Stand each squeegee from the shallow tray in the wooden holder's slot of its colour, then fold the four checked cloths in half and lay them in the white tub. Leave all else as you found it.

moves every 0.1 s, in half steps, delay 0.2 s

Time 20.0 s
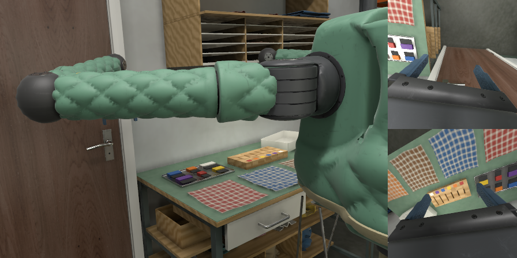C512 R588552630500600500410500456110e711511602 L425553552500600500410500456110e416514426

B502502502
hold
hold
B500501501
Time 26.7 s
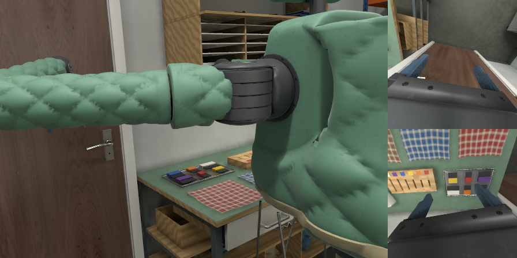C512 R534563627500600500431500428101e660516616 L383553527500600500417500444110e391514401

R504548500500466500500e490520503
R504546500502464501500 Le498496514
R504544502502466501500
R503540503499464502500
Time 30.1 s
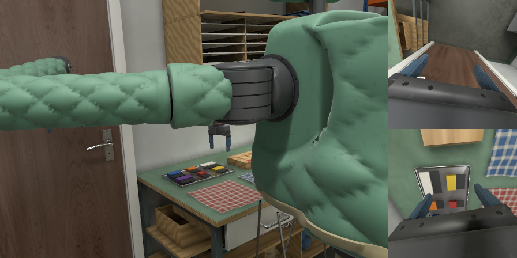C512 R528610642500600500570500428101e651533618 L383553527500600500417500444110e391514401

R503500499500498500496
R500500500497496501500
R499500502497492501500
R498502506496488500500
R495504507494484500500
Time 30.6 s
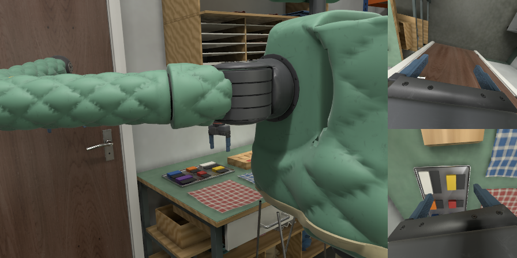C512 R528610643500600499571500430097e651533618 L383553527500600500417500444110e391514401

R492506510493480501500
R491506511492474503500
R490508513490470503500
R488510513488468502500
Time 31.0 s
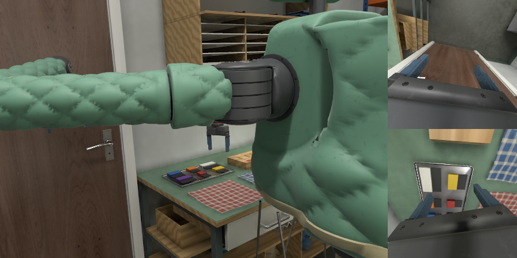C512 R526612644500600495580497439097e649534618 L383553527500600500417500444110e391514401

R488510513488468502500e450510506
R488510514489468500500
R488510514489468500500
R488512513488466502500
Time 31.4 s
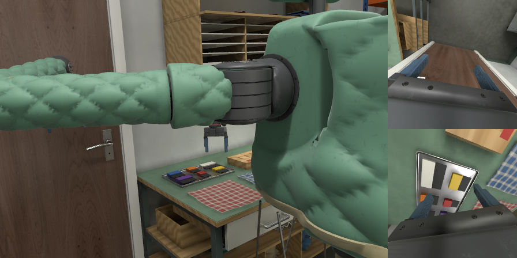C512 R523614647501599488590494457097e644536618 L383553527500600500417500444110e391514401

R490510515488466502500
R490508515490468503500
R490508515490468503500
R488510514488466502500
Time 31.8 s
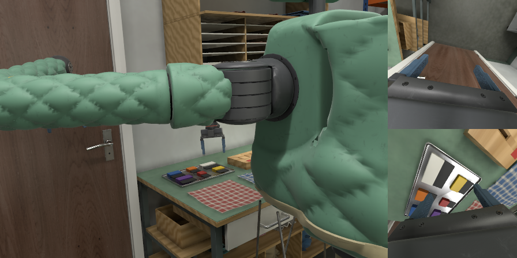C512 R520617651505598479598492484097e636538619 L383553527500600500417500444110e391514401

R488510514488468502500
R490510513488468502500e438510499
R491510516488468502500
R490508515490466503500
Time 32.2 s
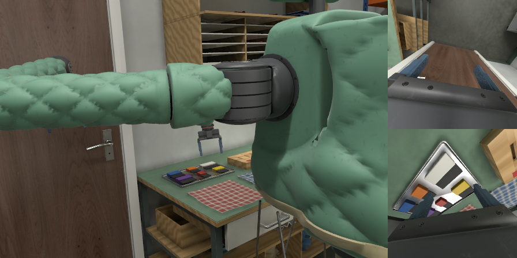C512 R517620654509596472599493508097e628541619 L383553527500600500417500444110e391514401

R490508515490466503500
R490508515489468500500
R492508514489470500500
R493508512491474501500
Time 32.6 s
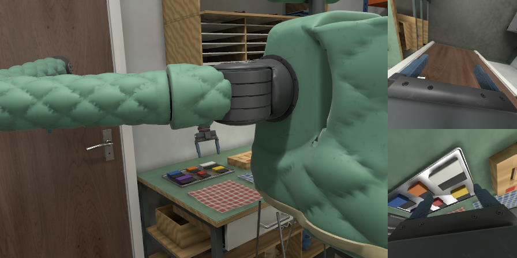C512 R514622657515593468594496533097e619542618 L383553527500600500417500444110e391514401

R494506510493478501500
R496504509496482500500
R498504506496484500500
R500502504497490501500
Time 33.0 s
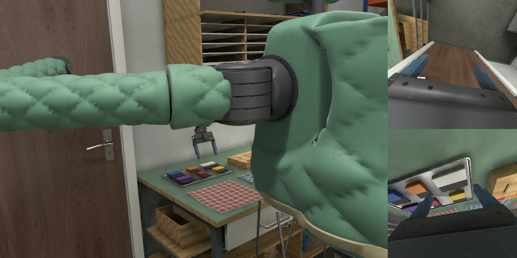C512 R512624660521591465587499549097e610544617 L383553527500600500417500444110e391514401

R501500503499494502500
hold
hold
hold
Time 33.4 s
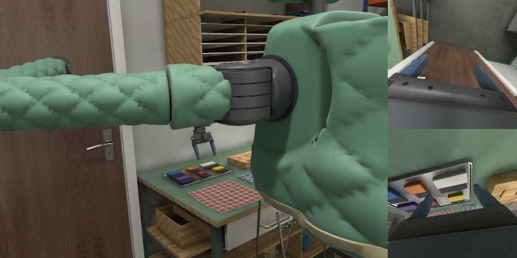C512 R512625661523591465583500555097e606544617 L383553527500600500417500444110e391514401

R503500499500500500495
R501504498
R501508498
R503508499
R503508499
R503508499e464508494
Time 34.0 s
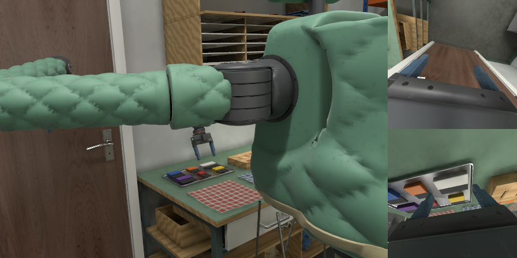C512 R511626661523591465583500555092e605545616 L383553527500600500417500444110e391514401

R503508499
R502508501500500500500
R503510499
R501508498
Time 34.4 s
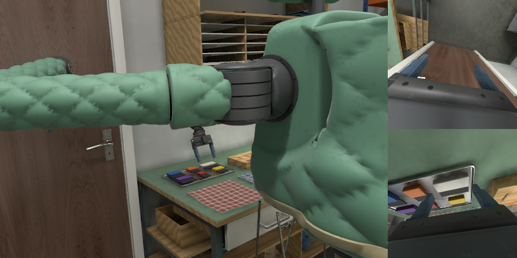C512 R511628661523591465583500555092e605545616 L383553527500600500417500444110e391514401

R503508499
R503506499
R503506499
R503506499
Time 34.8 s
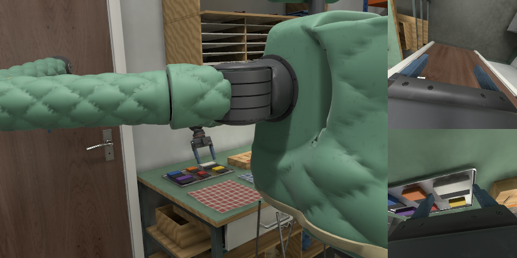C512 R511631661524591465583500556092e604547616 L383553527500600500417500444110e391514401

R503506499
R503506499
R503506499
R503508499
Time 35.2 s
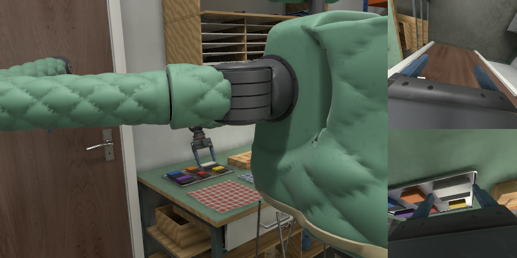C512 R511633661523591465583500555092e603548615 L383553527500600500417500444110e391514401

R503506499
R503504497
R503502499
R503502499
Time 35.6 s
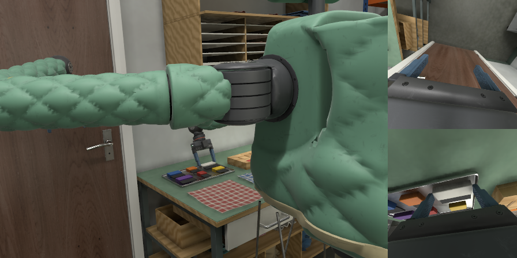C512 R511634661523591465583500555092e602549615 L383553527500600500417500444110e391514401

R503500499
R503500499
R503502499
R503502497
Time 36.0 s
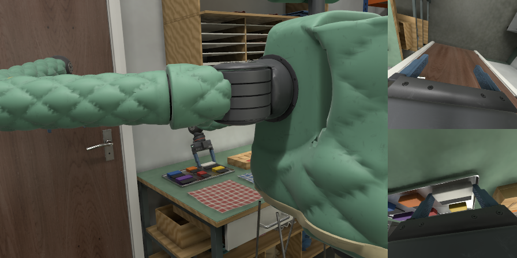C512 R511636661524591465583500555092e602549615 L383553527500600500417500444110e391514401

R503502499
R503502499
hold
hold
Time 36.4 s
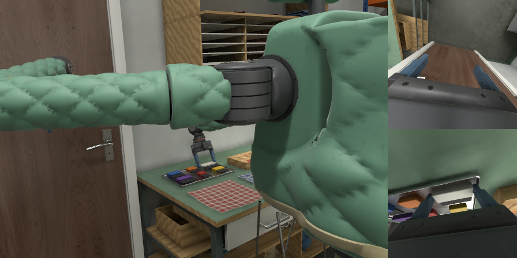C512 R511637661524591465583500555092e602550615 L383553527500600500417500444110e391514401

R504498500
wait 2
R503496499500498500460
R503496499500498500460
R503494499500500500460
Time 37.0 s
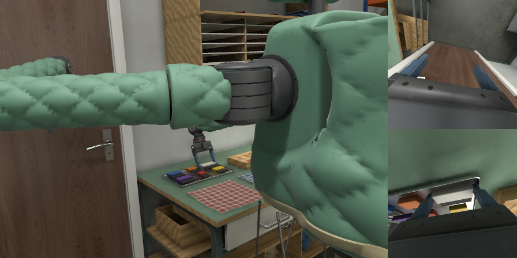C512 R511637661524591465583500556092e602550615 L383553527500600500417500444110e391514401

R503496499500500500460
R503496499500500500490
R503496499500500500490
R503496499500500500490
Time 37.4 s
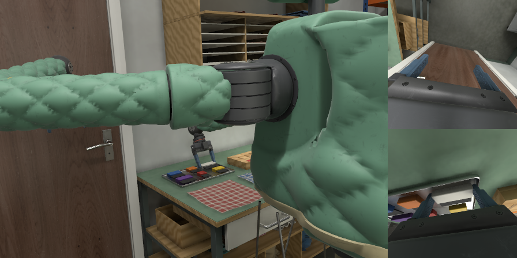C512 R511637661524590465583500556089e602550615 L383553527500600500417500444110e391514401

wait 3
R503494497
R503490497
R505482498
R506474496
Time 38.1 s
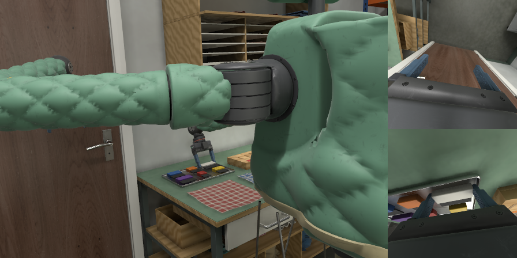C512 R511636661524590465583500556089e602550615 L383553527500600500417500444110e391514401

R505464493e483490500
R505458493e485486500
R507458494500502500500e489488500
R509462493503504499500e496490500
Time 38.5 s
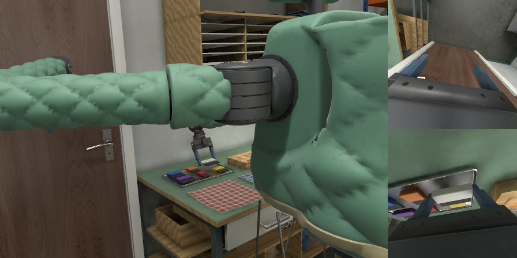C512 R512631660524590465583500556089e604547616 L383552527500600500417500444110e391514401

R510468496512508498500e503486503
R514472497519512497500
R523474503523516496500
R528472505526518495500
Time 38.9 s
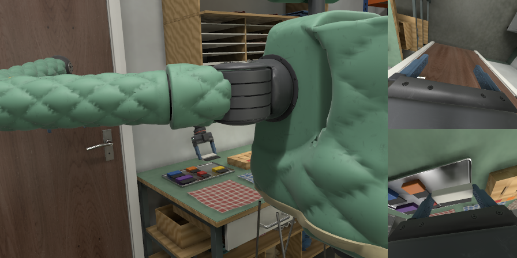C512 R513625659524592468584497554089e609543617 L383553527500600500417500444110e391514401

R536474508528520496500
R541474510528522496500
R546476514528520496500
R552478517528520494500e529480503
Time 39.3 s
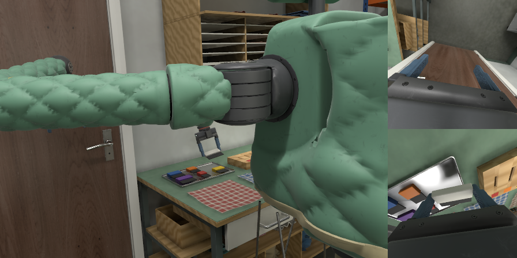C512 R519619661523596484591484539089e619537619 L383553527500600500417500444110e391514401

R557480519528520494500e529478503
R561478520528520494500
R564482522528520494500
R566482525528522494500
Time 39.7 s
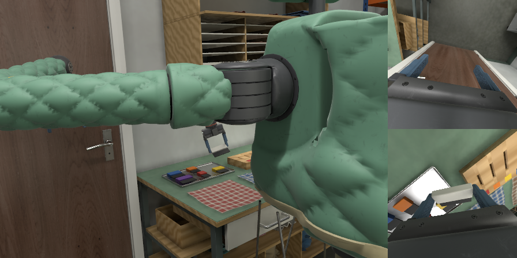C512 R529615665526597500595475520089e630532620 L383553527500600500417500444110e391514401

R567482525528520494500
R571484527528520494500
R570486529528520494500e529488497
R570488529530520495500
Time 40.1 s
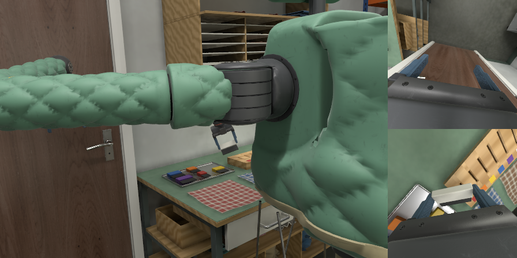C512 R543612670531594516595469500089e641528620 L383553527500600500417500444110e391514401

R570488530531520493500
R568490530528522494500
R566492529528522494500
R564494528528520494500
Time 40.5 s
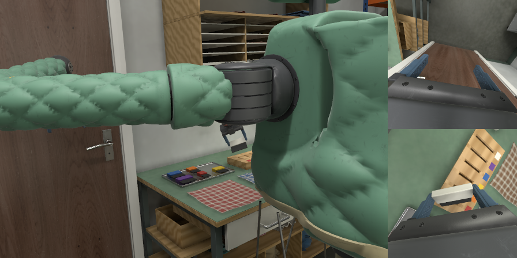C512 R557610676538587531592467479089e651525618 L383552527500600500417500444110e391514401

R561494529528520494500e510500497
R560494529528520494500e503504499
R561496529530520495500e503506499
R563498530530520495500e505508498
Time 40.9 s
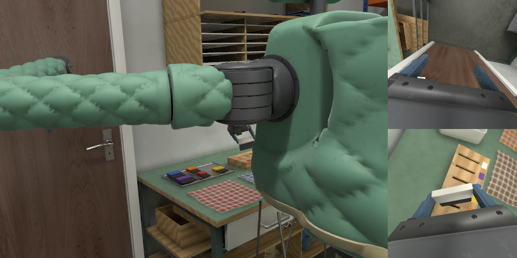C512 R570609683547578541586470459089e657525617 L383553527500600500417500444110e391514401

R565500531528520494500e500510500
R565502531528520494500 Le498502521
R566502529528520494500
R566502529528520494500
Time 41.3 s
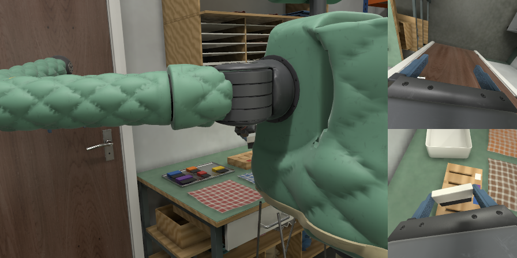C512 R583609689556567549578478441089e661525616 L383553527500600500417500444110e391515401

R561506525526518495500
R556506523524516495500
R549504522521514496500
R544504520519512497500
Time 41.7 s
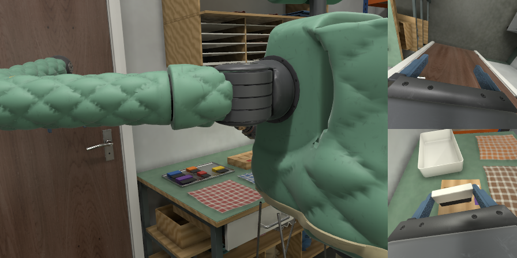C512 R596611695566555552568488428089e664527615 L383553527500600500417500444110e391514401

R537504515516510498500
R532504511514510497500
R529500509512508498500
R520500508509506499500
